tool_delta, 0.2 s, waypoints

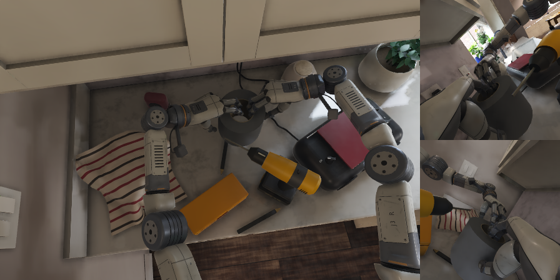R 119 744 363, -54 82 -18, -84 -55 3, 36, tips 15 18 124, 23 71 125, 6 67 125, -10 43 56, -22 42 51. L 24 742 344, 48 87 12, -78 49 -40, 79, tips 15 0 124, 24 -94 126, 6 -94 125, -10 -41 65, -21 -39 58. Camera 1833, -3 93 35, 100 3 0

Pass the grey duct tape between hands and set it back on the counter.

R500500499498500500484t502518496i499492498m500495498r500500500l501500500 L499493469499499498501t500500500i500499500m500500500r500501501l500500502
